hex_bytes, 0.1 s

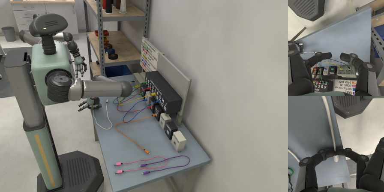R -321 1018 1192, -13 97 22, -98 -8 -19, 0, tips 0 -11 129, 23 104 128, 0 7 131, -23 103 128. L -444 866 1488, 36 92 -14, 15 9 98, 18, tips 0 19 129, 23 -101 131, 0 -17 130, -23 -96 135. Base. Camera 1020, 4 59 81, 100 -8 0

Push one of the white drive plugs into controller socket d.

7DE80B766800800800FFF800800800800800800800800800800800800800800800800800800DB1800800800800800800800800800800800800800800800
